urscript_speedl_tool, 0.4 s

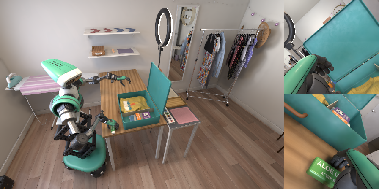R -285 1095 938, 0 100 0, 97 0 24, 69, tips 15 5 124, 21 89 125, 4 88 125, -12 89 122, -28 91 109. L -157 780 1302, 49 86 12, -84 51 -20, 53, tips 15 -13 124, 21 -81 125, 4 -81 125, -13 -81 121, -27 -83 109. Base. Camera 1895, 1 58 82, 100 -2 0

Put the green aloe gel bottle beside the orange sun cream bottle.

speedl(in_tool([0.000, 0.000, 0.000, 0.00, 0.00, 0.00]), a=5) # right
rq_move(98) # right
set_thumb([0.000, 0.016, 0.000]) # right
set_index([0.000, -0.011, 0.000]) # right
set_middle([0.000, -0.012, 0.000]) # right
set_ring([0.000, -0.012, 0.000]) # right
set_little([0.000, -0.013, -0.001]) # right
speedl(in_tool([0.000, 0.000, 0.000, 0.00, 0.00, 0.00]), a=5) # left
rq_move(114) # left
set_thumb([0.000, 0.000, 0.000]) # left
set_index([0.000, 0.000, 0.000]) # left
set_middle([0.000, 0.000, 0.000]) # left
set_ring([0.000, 0.000, 0.000]) # left
set_little([0.000, 0.000, 0.000]) # left
set_base([0.000, 0.000, 0.000])
